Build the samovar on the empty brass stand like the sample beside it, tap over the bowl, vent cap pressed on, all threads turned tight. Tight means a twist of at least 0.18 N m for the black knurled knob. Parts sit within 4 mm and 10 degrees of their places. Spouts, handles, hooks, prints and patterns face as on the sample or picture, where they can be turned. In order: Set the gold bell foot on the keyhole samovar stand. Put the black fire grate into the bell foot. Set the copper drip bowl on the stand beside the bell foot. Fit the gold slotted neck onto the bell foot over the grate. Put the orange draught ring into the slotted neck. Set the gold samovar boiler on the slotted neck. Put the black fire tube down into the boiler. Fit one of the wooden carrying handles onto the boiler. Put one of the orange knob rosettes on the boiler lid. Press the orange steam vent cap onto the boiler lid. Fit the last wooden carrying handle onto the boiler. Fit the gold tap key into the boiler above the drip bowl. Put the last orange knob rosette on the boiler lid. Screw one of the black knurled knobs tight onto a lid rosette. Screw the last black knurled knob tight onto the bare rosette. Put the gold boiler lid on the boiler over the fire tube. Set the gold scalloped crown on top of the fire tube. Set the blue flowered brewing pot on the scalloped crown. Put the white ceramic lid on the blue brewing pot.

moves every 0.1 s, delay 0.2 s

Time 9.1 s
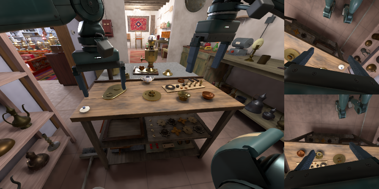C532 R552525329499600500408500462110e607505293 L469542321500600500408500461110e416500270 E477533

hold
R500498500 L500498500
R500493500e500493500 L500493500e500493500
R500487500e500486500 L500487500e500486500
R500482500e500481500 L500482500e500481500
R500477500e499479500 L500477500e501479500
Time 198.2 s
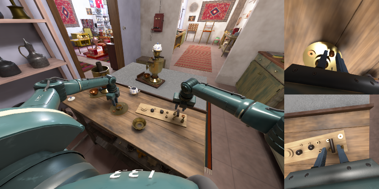C537 R560610356509597524593501464033e585548275 L447630389499600500523500597026e411554327 E530538

L500493500
hold
hold
L500501500500500500473
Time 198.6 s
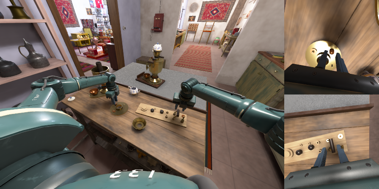C537 R560610356509597524593501464033e585548275 L447627389499600500523500597026e410553327 E530538

hold
hold
hold
hold
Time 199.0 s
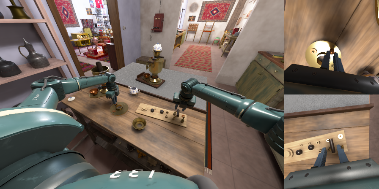C537 R560610356509597524593501464033e585548275 L447627389499600500523500597003e410553327 E530538

hold
hold
L500504500
L500507500
L500506500
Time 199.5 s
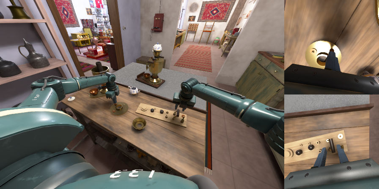C537 R560610356509597524593501464033e585548275 L447627389499600500523500597000e410553327 E530538

hold
hold
L500505500
L500509500
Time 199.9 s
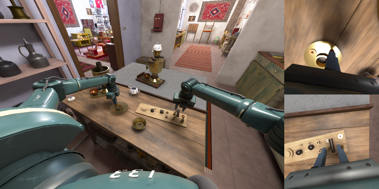C537 R560610356509597524593501464033e585549275 L447629389499600500523500597000e411554327 E530538

L500512500
L500514500
L500516499
L500518499
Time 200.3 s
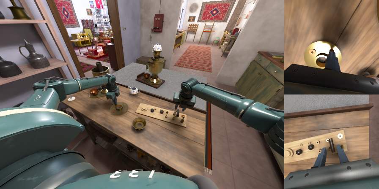C537 R560610357509597525593501464033e585549276 L447629390499600501523499597000e411554328 E530538

hold
L500517500
L500512500
L500507500
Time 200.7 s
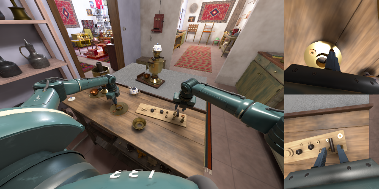C537 R560610357509596525593501464033e585549276 L446629390499600501523499597000e411554328 E530538

L500504500
L500501500
hold
hold
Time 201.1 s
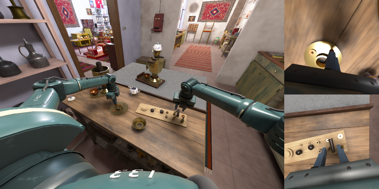C537 R560610356509597525593501464033e585548275 L446629389499600500523500597000e411554327 E530538

hold
R501506502 L501496500
R501512503500501500500 L500491500
R500519503e493506502 L500484501
R501523502 L500478500
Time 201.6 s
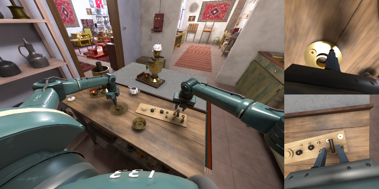C537 R561612357509597524593501464033e584550275 L447628389499600500523500597000e410554326 E530538

R500520501 L500470500
R500514500 L500465500
R500507500 L500465500
R500503500500500500467 L500468500
